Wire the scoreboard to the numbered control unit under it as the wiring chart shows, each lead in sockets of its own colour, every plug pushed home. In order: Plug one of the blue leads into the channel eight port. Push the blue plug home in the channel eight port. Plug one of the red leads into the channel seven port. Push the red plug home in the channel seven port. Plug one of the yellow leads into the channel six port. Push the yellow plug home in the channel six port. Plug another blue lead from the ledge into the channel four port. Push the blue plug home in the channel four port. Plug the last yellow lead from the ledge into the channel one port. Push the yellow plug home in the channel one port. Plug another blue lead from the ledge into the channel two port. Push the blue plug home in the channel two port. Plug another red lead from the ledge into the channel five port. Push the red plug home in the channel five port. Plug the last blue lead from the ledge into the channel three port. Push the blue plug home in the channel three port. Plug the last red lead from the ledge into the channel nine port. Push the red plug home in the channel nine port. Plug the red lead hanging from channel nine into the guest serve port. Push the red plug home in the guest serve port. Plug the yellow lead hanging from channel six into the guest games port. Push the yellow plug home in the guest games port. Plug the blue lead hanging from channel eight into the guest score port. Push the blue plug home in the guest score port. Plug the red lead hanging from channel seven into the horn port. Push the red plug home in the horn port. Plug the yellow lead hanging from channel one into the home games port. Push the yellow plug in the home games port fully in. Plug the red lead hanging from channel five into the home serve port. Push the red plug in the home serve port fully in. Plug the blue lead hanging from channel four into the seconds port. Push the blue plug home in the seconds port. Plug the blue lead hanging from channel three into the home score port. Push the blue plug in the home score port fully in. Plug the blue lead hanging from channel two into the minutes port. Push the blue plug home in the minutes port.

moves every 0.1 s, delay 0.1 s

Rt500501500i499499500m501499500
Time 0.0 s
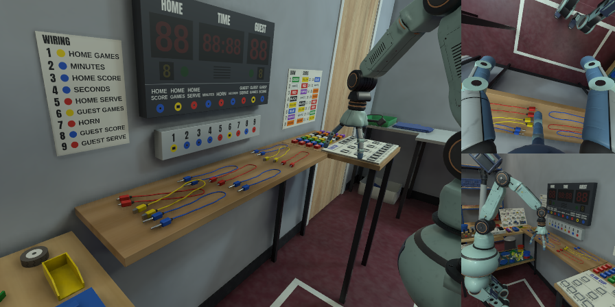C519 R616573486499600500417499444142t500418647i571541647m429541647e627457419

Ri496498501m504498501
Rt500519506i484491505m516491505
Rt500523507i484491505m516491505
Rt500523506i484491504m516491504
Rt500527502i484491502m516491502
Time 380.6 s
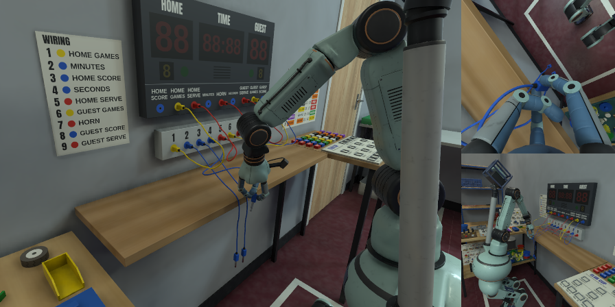C519 R524598436513594531462534414021t500528600i513504646m486504646e580481408

R506446527475512513500
R506444528475513515500
R505444529476514516500
R506446531477514517500
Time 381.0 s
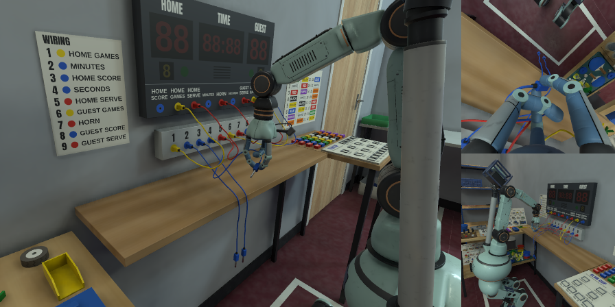C519 R525575445495600495443493418021t500528600i513504646m486504646e595478405

R507452535480517517500
R507456539484521516500
R507463542488524513500
R507467546491527512500
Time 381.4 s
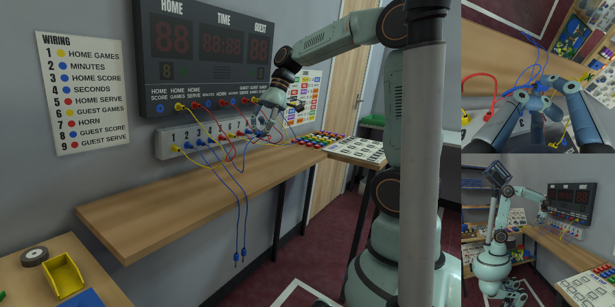C519 R527552460465589473432455442021t500528600i513504646m486504646e595478405

R507469550493530511500
R506472550495531510500
R504475548497532509500
R502479544498532507500
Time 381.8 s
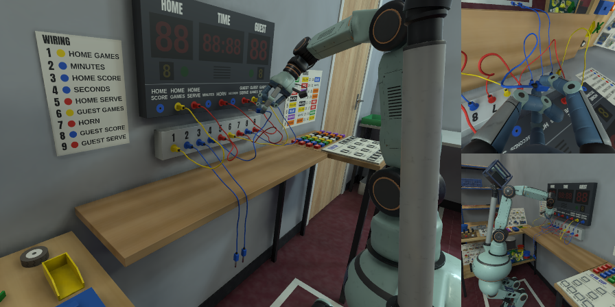C519 R530538481440579485424438479021t500528600i513504646m486504646e594478409

R498484538499531503500
R494491531499530499500
R489499522499528495500
R486504515498526492500
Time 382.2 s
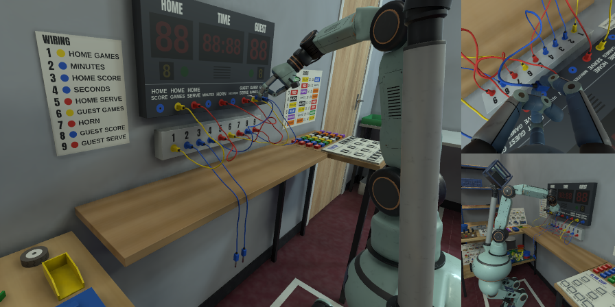C519 R529530499435575511426434514021t500528600i513504646m486504646e594478408

R483508510497524490500
R482510509496522490500
R482510509496519491500
R484509509497515493500
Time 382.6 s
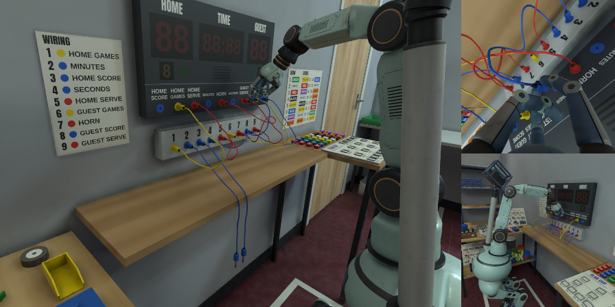C519 R523533504453584527428446544021t500528600i513504646m486504646e592479410

R486508509497511495500
R488507508498507497500
R491505506499504498500
R495503504
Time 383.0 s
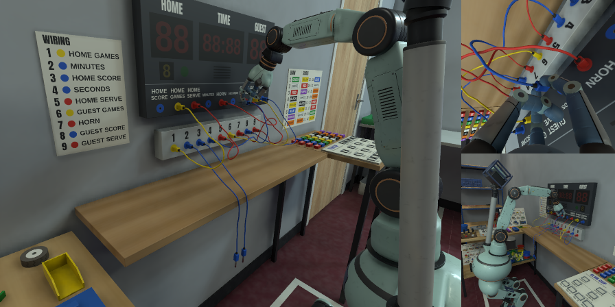C519 R517537508465589530433454558021t500528600i513504646m486504646e587481417

R498501502
R499501501
hold
hold
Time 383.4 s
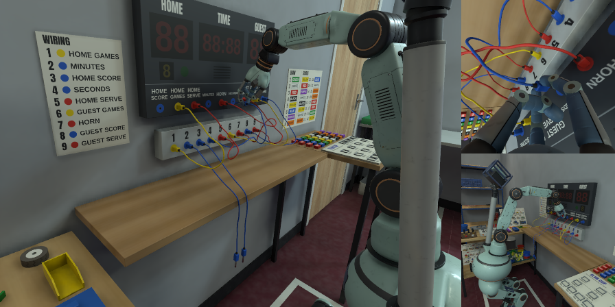C519 R516538510466589530433455559021t500528600i513504646m486504646e586482419

R497501503503499503500
R494502506505498506500
R495501506
R496500504
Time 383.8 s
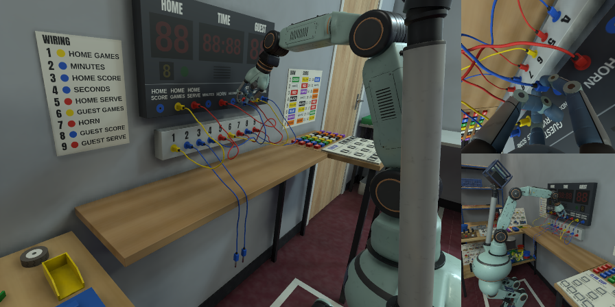C519 R514538511461586533435449556021t500528600i513504646m486504646e586482418

R496500503501500501500
R497500503
R497500502
R497500502
